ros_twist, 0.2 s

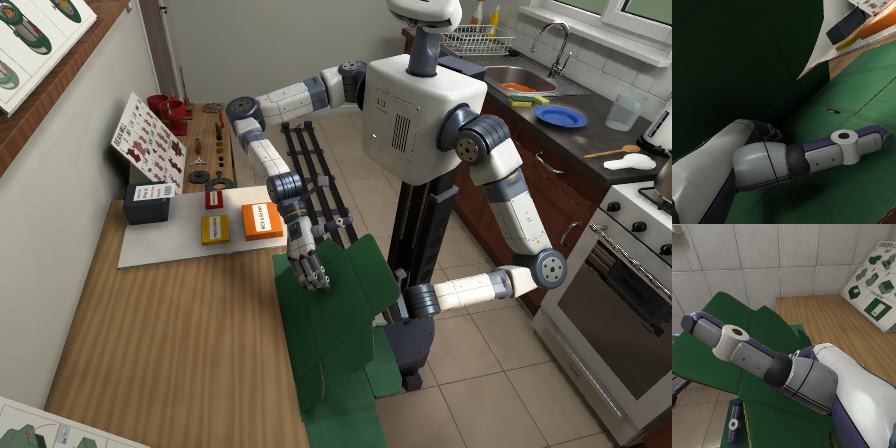R 453 144 974, -37 50 -78, 75 66 6, 65, tips 123 19 41, 21 107 124, 6 93 127, -12 100 122, -29 103 103. L 480 217 838, 37 -28 -88, -69 55 -47, 80, tips 116 -7 65, 22 -102 125, 3 -102 124, -12 -100 122, -32 -102 104. Base. Camera 886 635 1654, -52 -57 -64, -77 64 5

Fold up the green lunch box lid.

right_twist: {linear: {x: 0.149, y: -0.146, z: 0.087}, angular: {x: -0.01, y: 0.06, z: 0.18}}
right_gripper: {position: 0.065}
right_thumb: {thumb_x: 0.000, thumb_y: 0.000, thumb_z: 0.000}
right_index: {index_x: 0.000, index_y: 0.000, index_z: 0.000}
right_middle: {middle_x: 0.000, middle_y: 0.000, middle_z: 0.000}
right_ring: {ring_x: 0.000, ring_y: 0.000, ring_z: 0.000}
right_little: {little_x: 0.000, little_y: 0.000, little_z: 0.000}
left_twist: {linear: {x: 0.000, y: 0.000, z: 0.000}, angular: {x: 0.00, y: 0.00, z: 0.00}}
left_gripper: {position: 0.065}
left_thumb: {thumb_x: 0.000, thumb_y: 0.000, thumb_z: 0.000}
left_index: {index_x: -0.008, index_y: 0.010, index_z: -0.004}
left_middle: {middle_x: 0.000, middle_y: 0.000, middle_z: 0.000}
left_ring: {ring_x: 0.000, ring_y: 0.000, ring_z: 0.000}
left_little: {little_x: 0.000, little_y: 0.000, little_z: 0.000}
cmd_vel: {linear: {x: 0.000, y: 0.000}, angular: {z: 0.00}}
